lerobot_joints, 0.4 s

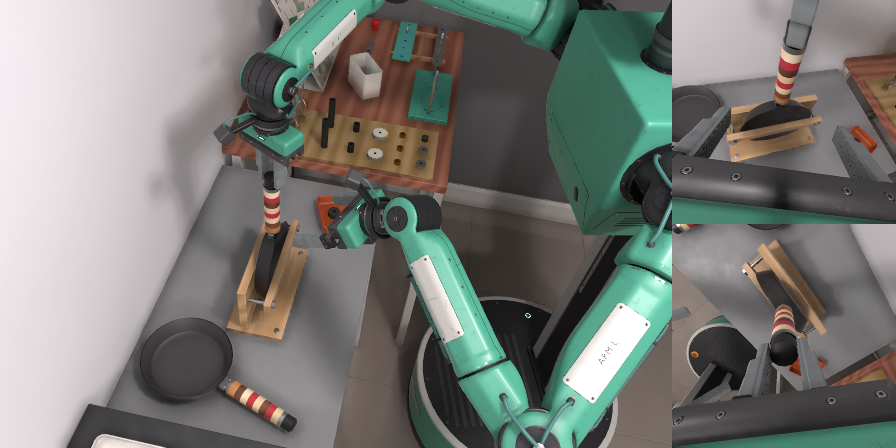R joints 106 6 -110 65 -67 81 6, 690 15 354, 0 0 -100, 74 -67 0, 27. L joints 49 41 -54 123 -142 63 -146, 601 82 312, 66 -49 -57, -60 -80 1, 110. Torso joints 668. Base. Camera 660 837 1145, -8 -66 -74, -100 5 6
{"right_j1.pos": 106.5, "right_j2.pos": 6.0, "right_j3.pos": -110.2, "right_j4.pos": 65.0, "right_j5.pos": -67.2, "right_j6.pos": 80.8, "right_j7.pos": 6.1, "right_grip.pos": 25, "left_j1.pos": 48.7, "left_j2.pos": 41.1, "left_j3.pos": -53.8, "left_j4.pos": 123.2, "left_j5.pos": -141.7, "left_j6.pos": 62.7, "left_j7.pos": -146.5, "left_grip.pos": 100, "t1.pos": 667.7, "forward.pos": 0.0, "left.pos": 0.0, "turn_left.pos": 0.0}

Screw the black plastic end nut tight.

{"right_j1.pos": 109.6, "right_j2.pos": 4.7, "right_j3.pos": -116.0, "right_j4.pos": 64.9, "right_j5.pos": -61.6, "right_j6.pos": 77.6, "right_j7.pos": 58.1, "right_grip.pos": 0, "left_j1.pos": 48.8, "left_j2.pos": 41.0, "left_j3.pos": -53.8, "left_j4.pos": 123.2, "left_j5.pos": -141.6, "left_j6.pos": 62.7, "left_j7.pos": -146.5, "left_grip.pos": 100, "t1.pos": 667.3, "forward.pos": 0.1, "left.pos": 0.0, "turn_left.pos": 0.0}
